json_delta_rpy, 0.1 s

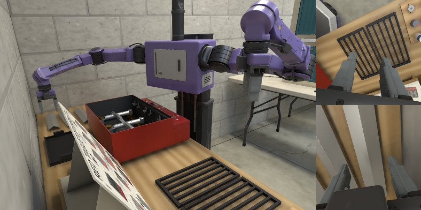R 503 -603 89, 0 0 -100, 94 -34 0, 66. L 340 461 316, 0 0 -100, 82 58 0, 40. Base. Camera 975 642 505, -72 -62 -33, -64 77 -4

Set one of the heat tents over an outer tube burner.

{"right": {"position": {"x": -2.1, "y": -5.8, "z": -13.1}}}
